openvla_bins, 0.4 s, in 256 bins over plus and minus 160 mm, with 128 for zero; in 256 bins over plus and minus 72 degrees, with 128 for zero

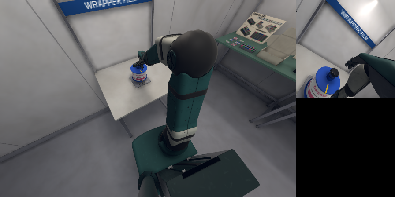R -56 -278 759, -13 23 97, -22 -96 19, 91, tips 15 -6 124, 21 99 125, 4 100 126. Base. Camera 782, 0 -55 -83

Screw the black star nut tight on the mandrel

130 134 122 131 129 125 241 128 128 128 128 128 128 128 128 128 128 128 128
